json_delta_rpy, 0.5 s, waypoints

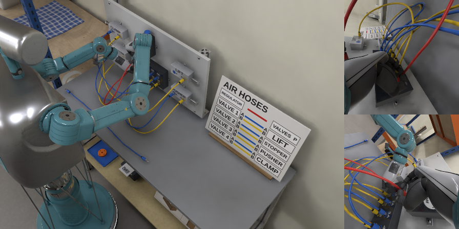R 578 4 257, 24 0 -97, 9 100 2, 0, tips 17 36 107, 19 53 109, 7 46 62. L 603 88 120, 57 10 -81, -6 99 8, 0, tips 18 -36 106, 19 -53 108, 7 -45 63. Base. Camera -199 -973 1337, 46 44 -77, 69 -72 0

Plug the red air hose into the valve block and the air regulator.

{"right": {"position": {"x": 0.4, "y": 0.1, "z": -0.2}, "thumb": {"thumb_x": 1.0, "thumb_y": 6.1, "thumb_z": -3.1}, "index": {"index_x": 1.1, "index_y": -5.9, "index_z": -3.1}, "middle": {"middle_x": 0.0, "middle_y": 0.0, "middle_z": -0.1}}, "left": {"position": {"x": 14.9, "y": 5.0, "z": 8.7}, "rotation": {"roll": 0.0, "pitch": -0.2, "yaw": 0.2}, "thumb": {"thumb_x": 1.3, "thumb_y": -10.0, "thumb_z": -4.2}, "index": {"index_x": 2.4, "index_y": 8.7, "index_z": -4.9}, "middle": {"middle_x": 0.0, "middle_y": -0.1, "middle_z": 0.0}}, "base": {"forward": 0.1, "left": -0.1, "turn_left": 0.0}}
